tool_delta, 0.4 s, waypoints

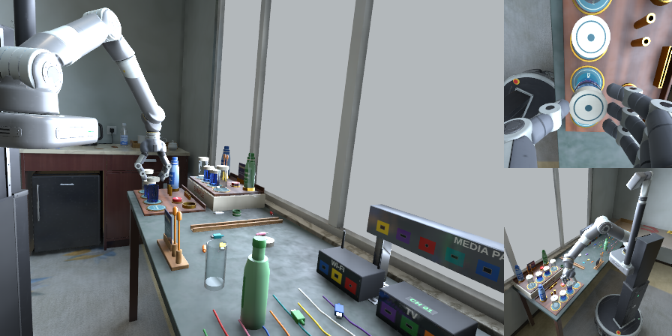R -442 280 1325, 3 100 1, 88 -3 47, 54, tips 0 -39 176, 30 35 177, 0 38 178, -30 35 177. Base. Camera 421, 1 15 99, 100 -8 0

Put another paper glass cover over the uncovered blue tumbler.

R503501505499501500486t500502500i500500500m500498500r500500500 B500500500
